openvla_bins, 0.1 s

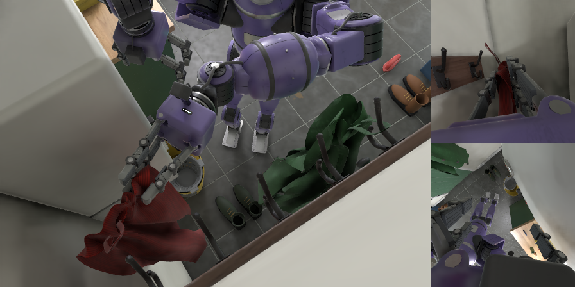R -142 -182 833, 5 31 95, -97 -19 11, 128. L -117 65 549, -48 73 -49, -87 -47 15, 26. Camera 2281, -5 -30 -95

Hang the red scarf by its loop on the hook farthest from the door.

128 128 128 128 128 128 255 128 128 128 128 128 128 0
